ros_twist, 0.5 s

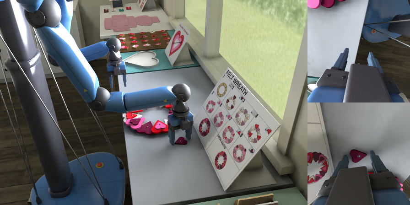R 532 -259 22, 0 0 -100, -93 -36 0, 68. L 259 180 66, 0 0 -100, -99 -11 0, 61. Base. Camera 392 -1194 795, 3 85 -53, 100 -7 -4

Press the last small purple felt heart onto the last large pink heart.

right_twist: {linear: {x: 0.000, y: -0.001, z: -0.011}, angular: {x: 0.00, y: 0.00, z: -0.01}}
right_gripper: {position: 0.043}
left_twist: {linear: {x: 0.000, y: 0.000, z: 0.000}, angular: {x: 0.00, y: 0.00, z: 0.00}}
left_gripper: {position: 0.061}
cmd_vel: {linear: {x: 0.000, y: 0.000}, angular: {z: 0.000}}
